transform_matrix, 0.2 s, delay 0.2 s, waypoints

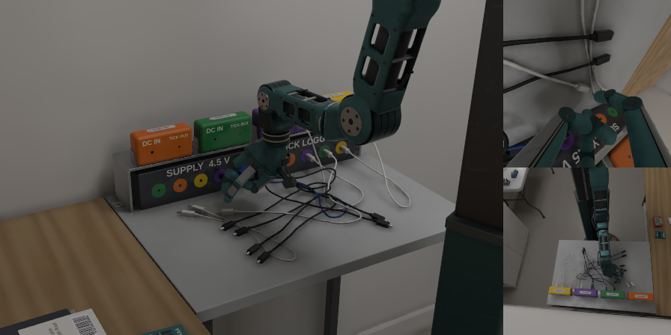R 469 -13 863, 44 47 -77, 53 56 64, 32, tips 0 30 107, 19 11 152, -19 11 153. Base. Camera -411 1004 1563, 57 -70 -43, -77 -63 0
matrix: -0.729 0.525 0.439 0.469 0.684 0.560 0.466 -0.013 -0.001 0.640 -0.768 0.863; gripper: 0.032; thumb: 0.000 0.030 0.107; index: 0.019 0.011 0.152; middle: -0.019 0.011 0.153
base: 0.000 0.000 0.000

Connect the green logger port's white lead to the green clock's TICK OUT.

matrix: -0.660 0.584 0.473 0.459 0.751 0.514 0.414 -0.009 -0.001 0.628 -0.778 0.841; gripper: 0.033; thumb: 0.000 0.030 0.106
base: 0.000 0.000 0.001
